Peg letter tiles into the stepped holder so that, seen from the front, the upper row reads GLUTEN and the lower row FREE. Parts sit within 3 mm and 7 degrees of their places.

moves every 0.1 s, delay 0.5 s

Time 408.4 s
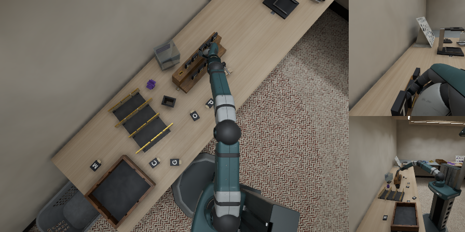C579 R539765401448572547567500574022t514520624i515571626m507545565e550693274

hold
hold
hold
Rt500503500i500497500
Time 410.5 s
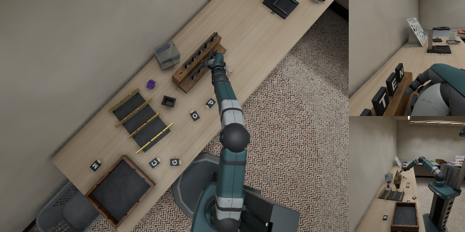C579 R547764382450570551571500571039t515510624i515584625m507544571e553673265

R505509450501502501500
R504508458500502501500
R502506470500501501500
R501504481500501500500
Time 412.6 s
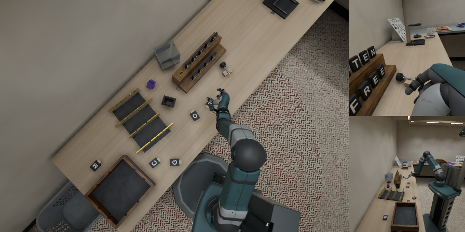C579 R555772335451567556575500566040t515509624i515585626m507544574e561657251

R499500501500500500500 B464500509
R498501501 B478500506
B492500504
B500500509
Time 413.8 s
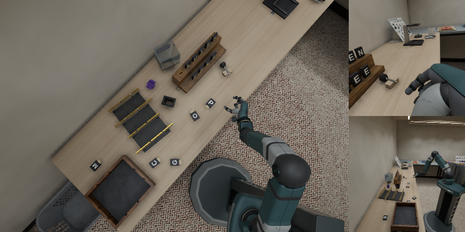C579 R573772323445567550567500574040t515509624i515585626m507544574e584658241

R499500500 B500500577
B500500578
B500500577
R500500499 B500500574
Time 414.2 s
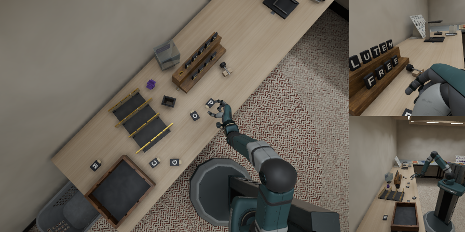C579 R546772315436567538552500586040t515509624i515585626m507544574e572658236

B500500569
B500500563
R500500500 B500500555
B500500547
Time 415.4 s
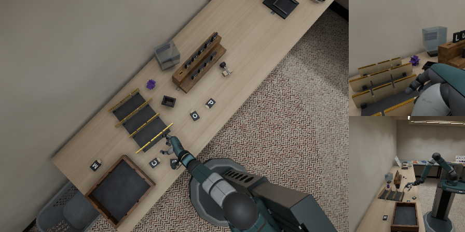C579 R483772265426567500500500600040t515509624i515585626m507544574e547658213

R512507491
R522514484500501501500
R530520478500502501500
R538524472500502501500
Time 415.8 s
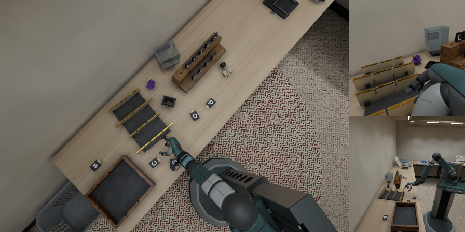C579 R483772265426567500500500600040t515509624i515585626m507544574e547658213

R542526468500502500500
R539525469500502500500
R533522473500502501500
R524516481500502501500
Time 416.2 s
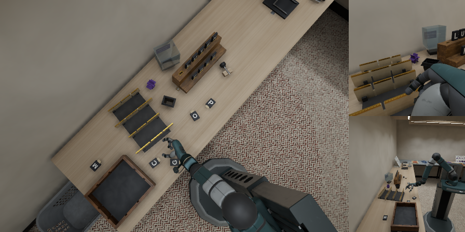C579 R490776260425566501501500600040t515509624i515585626m507544574e547659215

R515510488
R507505494
hold
hold
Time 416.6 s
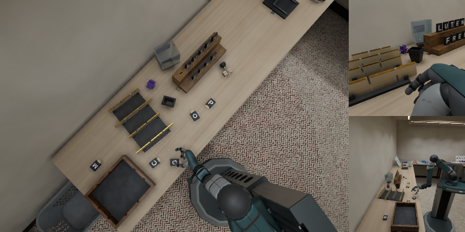C579 R507787247425566503504500600040t515509624i515585626m507544574e544668221

hold
R495502500t500504500i500496500
R489505500500498500500
R482510500500497500500t500501500i500500499
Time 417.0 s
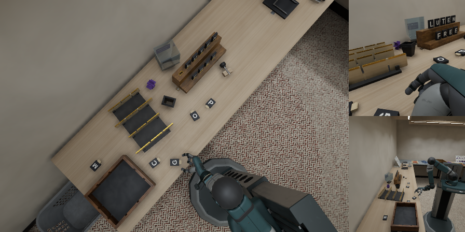C579 R513791243425566505506500600040t515509624i515585626m507544574e542672223

R477513500499496500500t500506500i500495500m500499499
R477513500500496499500t500499500i500499500m500499500
R482514500500497499500t500504500i500495500m500500499
R489513500500498500500t500499500i500501500m500500501
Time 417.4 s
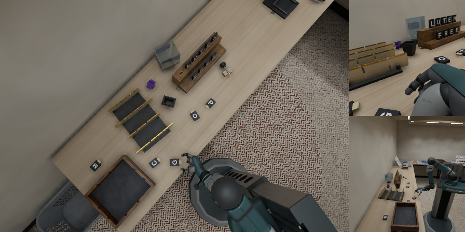C579 R511792243424565503504500600036t515512624i515582626m507544574e541673223

R495511500t500505500i500495500
R497508500t500509500i500495500
R498505500t500504500
R499502500500500500500t500504500i500495500
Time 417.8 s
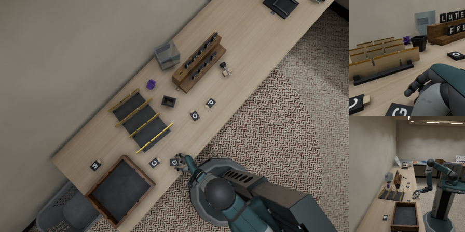C579 R501798242425566499498500600033t515514624i515579625m507543574e536678222

Rt500503500i500495500
Rt499500500i500499500
Rt500508498i501491498m500500499
R500501500500500499500t500510498i501490498m500500498
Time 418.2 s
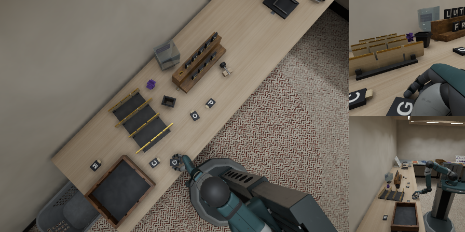C579 R500801242425566498498500600024t516520624i515574625m507543575e534682222

R499500500500498496500t500503500i500497500m500500499
R499499500501496492500t500499501i500501501m500500501
R498499500502492486500
R497499501502489481500
R496499501503485479500
R495499500504483478500i499500500
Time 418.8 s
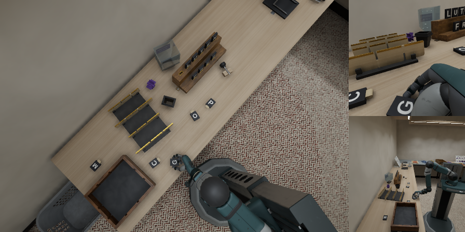C579 R500802242426567497496500600022t516521624i516572625m507543573e535681222

R495500500506481479500t497501499
R496500500507480481500
R496501499508479483500
R495501498508478484500t497501499
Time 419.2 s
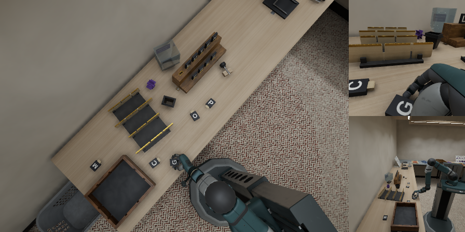C579 R499801243446584490480499598024t518519625i516573626m507543575e538671218

R496501498509477485500t497501500
R496501497511477487500i501500499
R496501497512476488500
R496501496512476489500t500502500
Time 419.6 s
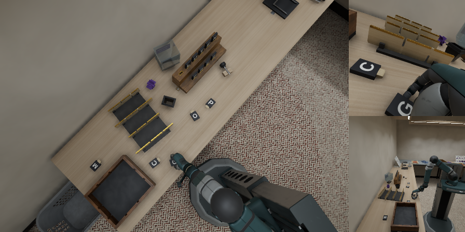C579 R499801243476596488452499588023t517520624i515573626m507543575e540665214

R498502496513477490500i500499500
R499502497514477492500t500504499i500494499m500500498
R499502496516477493500t500508499i501490499m500500497
R499503496517477494500t500507499i501491499m500500497
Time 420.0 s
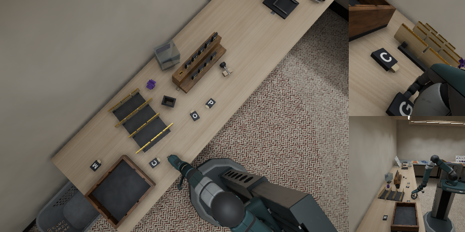C579 R498801242499600500425499566024t515520624i515574625m507543575e540663212

R500503496518478495500m500500497
R500504496519479496500t499505499i500494499m500500497
R501504495519481498500t500504499i500496499m500500497
R501504496519483499500t500503500i500497500m500500497
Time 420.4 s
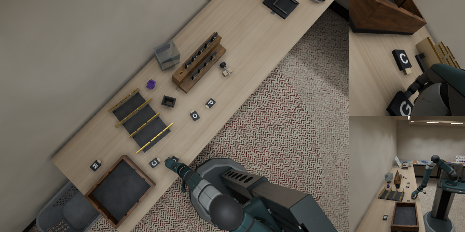C579 R498801242508597522407499536022t516521624i515572625m507543573e538663210

R501503497515488500500t501502500i501498500
R501503498510493500500t501504500i501496500m499500500
R500502499505496500500t501510498i501490498
Rt502516497i502484496m500501499
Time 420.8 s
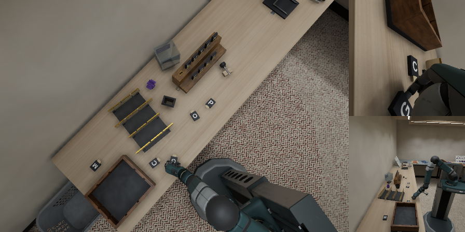C579 R498801241502587550400500506022t515521624i515572625m507544569e535666210

Rm500500497
R500500499t502516497i503484497
R500496499i502485497m500500497
R500490500
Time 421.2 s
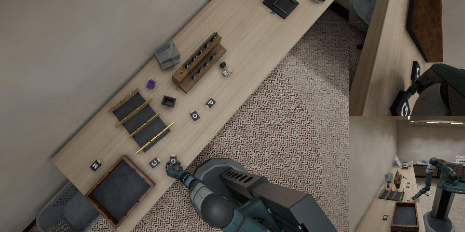C579 R498801241495578563400500493022t515521624i515572625m506543568e533670211

R498480504499502503500t501515497
R495472509499505507500t501514497i501486497m500501499
R492466516498509512500t501513497i502487497
R490464522497511516500t501512498i502488498
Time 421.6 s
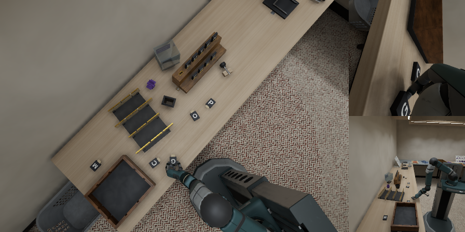C579 R498801241495578563400500492021t515522624i516571625m506544565e533669210

R487466528496513519500
R486470532495514521500
R486474535494514522500t501511498i501489498
R486477536493513522500
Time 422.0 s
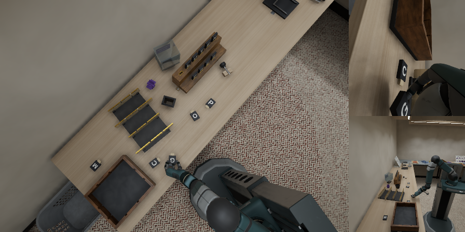C579 R496790244492578562400490500021t515522624i515571625m506545563e539661208

R487479537493513522500t501510498i501490498
R488480537492512522500
R489479537492511521500
R490480537491510520500
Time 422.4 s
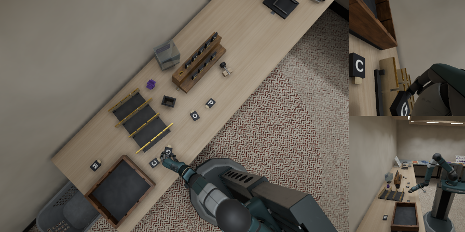C579 R489776257481579558410462522022t515522624i516572626m506545563e544658209

R491480539490510519500
R491480539489509518500
R492480540488509518500
R493480540487509517500
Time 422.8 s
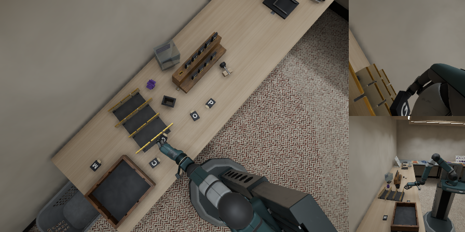C579 R483767273465578553432440543022t515522624i516572626m506545563e545660214

R494480540486509516500
R495480541486509516500
R495480541485509515500
R496480541484509514500
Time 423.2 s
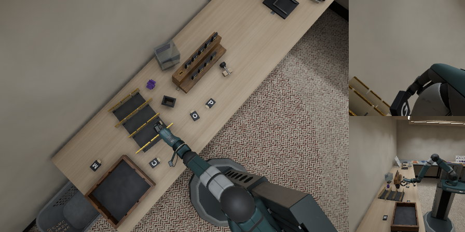C579 R478758290451574545458434562022t515522624i516572626m506545563e548662218

R498482538485508512500
R499485532487507510500
R500489523491505507500
R501493514495503504500
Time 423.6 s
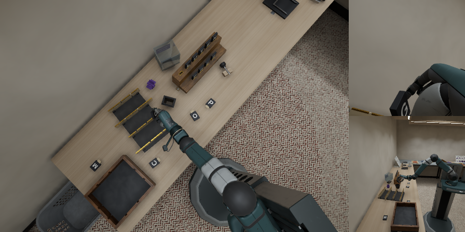C579 R474750307439571536482443580022t515522624i516572626m506545563e550663222

R501497507497502502500
hold
hold
R501500500501500500500
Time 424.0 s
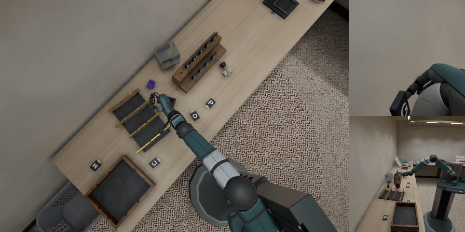C579 R472743321432567529498459591022t515522624i516572626m506545563e551666225

hold
hold
hold
B507500493
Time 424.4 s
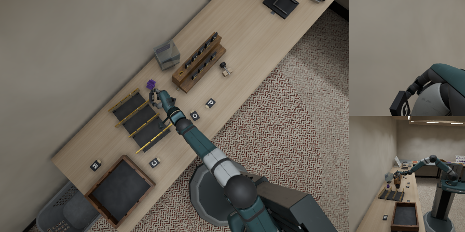C579 R472742322431567528500462592022t515522624i516572626m506545563e551666225

B519500479
R499500499 B532499462
B543498449
R501500501 B552497439
B558496433
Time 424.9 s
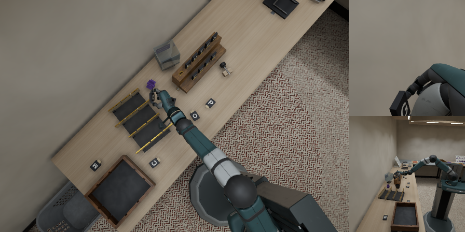C579 R473742322431566529501461592022t515522624i516572626m506545563e551666225

B561496430
B561496431
B558496434
B552497441
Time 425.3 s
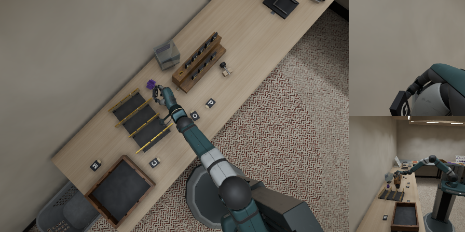C579 R479742330435566537512461591022t515522624i516572626m506545563e543666224

B543498452
B532499464
R501499500 B518499478
R501499500
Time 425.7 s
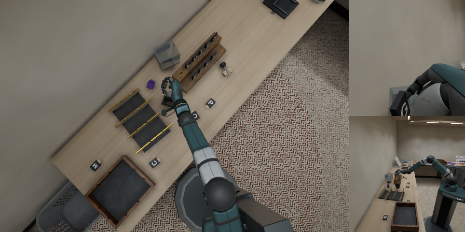C579 R491742341445566550531461586022t515522624i516572626m506545563e531666224

R500500500
R500500500
hold
hold
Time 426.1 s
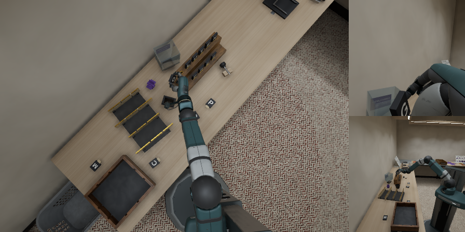C579 R499742347452567557543461582022t515522624i516572626m506545563e524666225

hold
hold
hold
R503503503499501502500
